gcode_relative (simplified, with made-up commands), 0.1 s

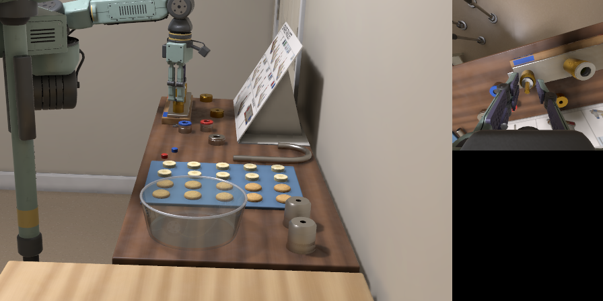R 652 107 85, 0 0 -100, 79 61 0, 33. Base. Camera -377 -1419 558, 59 74 -33, 79 -61 5

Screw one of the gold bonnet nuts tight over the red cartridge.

G91 G1 X0.0 Y0.0 Z10.5
